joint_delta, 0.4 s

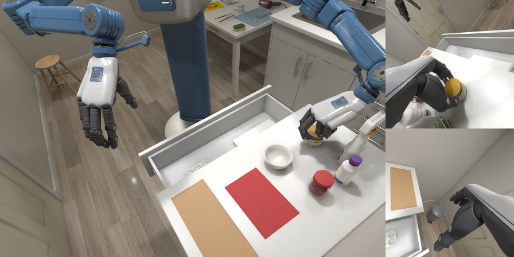R joints 84 14 -84 90 -132 84 -105, 806 95 471, 0 0 -100, 100 0 0, 136, tips 21 -15 175, 30 148 177, 6 149 178, -18 150 173, -40 147 146. L joints 12 67 -10 66 106 -84 -93, 563 720 245, -1 -1 -100, -33 95 -1, 54, tips 23 -28 176, 34 -105 178, 8 -102 177, -15 -61 79, -31 -59 72. Torso joints 610. Camera 1196 474 945, -62 -25 -74, -24 96 -12

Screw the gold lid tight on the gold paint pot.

R475525514534498464520492t500509501i500491501m500491500r500491500l500493504 L462520524537512529548485t501469493i498517497m501512496r500500500l501500500
